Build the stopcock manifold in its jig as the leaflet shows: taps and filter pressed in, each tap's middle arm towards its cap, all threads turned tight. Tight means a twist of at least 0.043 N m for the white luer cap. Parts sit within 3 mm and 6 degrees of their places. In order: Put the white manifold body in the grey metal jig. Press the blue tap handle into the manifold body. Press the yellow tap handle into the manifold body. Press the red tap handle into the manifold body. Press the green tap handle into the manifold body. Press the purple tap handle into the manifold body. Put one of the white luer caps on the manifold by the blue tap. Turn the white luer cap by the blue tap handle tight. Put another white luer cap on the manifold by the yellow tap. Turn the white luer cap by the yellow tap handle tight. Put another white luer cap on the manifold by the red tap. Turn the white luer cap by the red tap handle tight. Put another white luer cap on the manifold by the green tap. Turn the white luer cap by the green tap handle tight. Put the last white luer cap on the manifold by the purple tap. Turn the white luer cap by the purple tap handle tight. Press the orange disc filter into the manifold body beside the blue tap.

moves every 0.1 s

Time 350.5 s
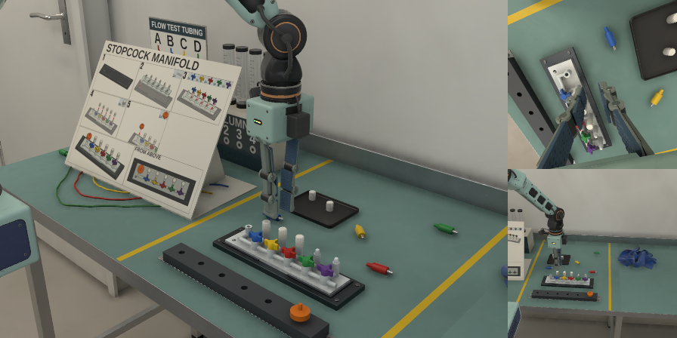C524 R505608470500600500567501574025e442479456

R492502519500445500500
R491503520500444500500
R493507516501446501500
R495512511501450501500
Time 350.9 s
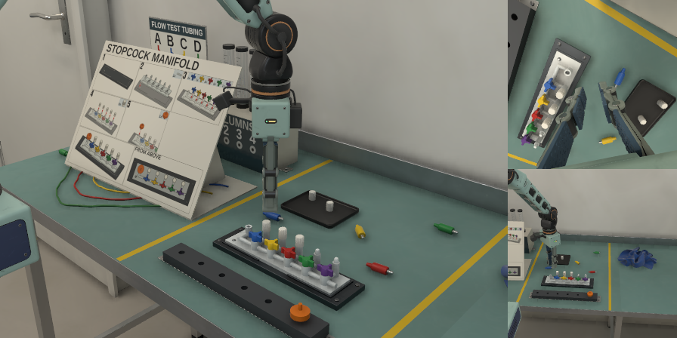C524 R502610478500600500492500600025e444478453

R498513505500461500500
R498511502500472500500
R500506500501486500500
hold
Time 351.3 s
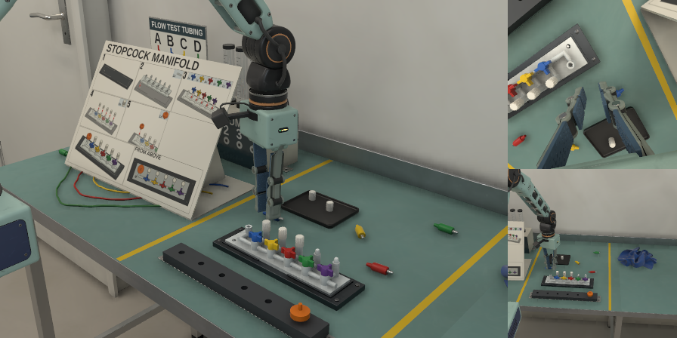C524 R501614479500600500451500587025e448480451

R500500499500500500500
R499500500
hold
hold
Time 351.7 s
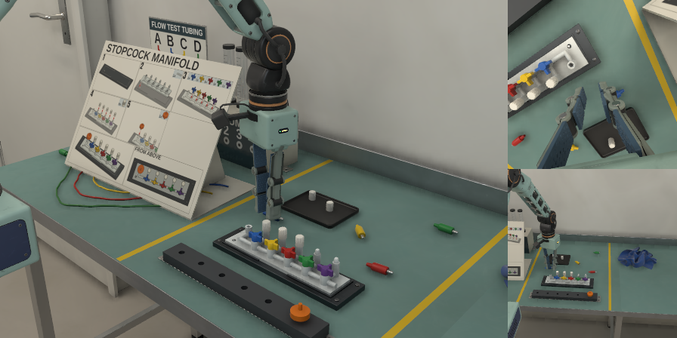C524 R501614479500600500450500587025e448480451

hold
R500500499
hold
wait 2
R508500494
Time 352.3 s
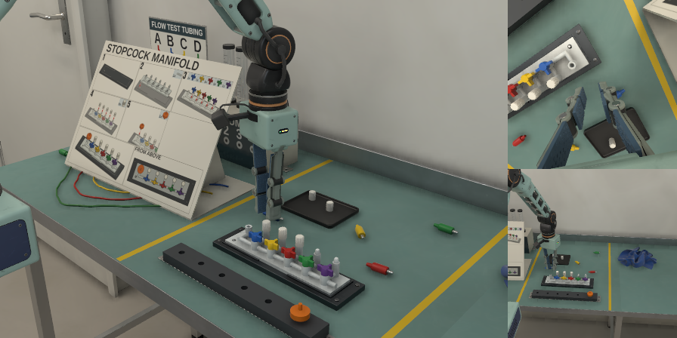C524 R501614479500600500451500587025e448480451

R515500487
R517501484
R514501486
R509500492
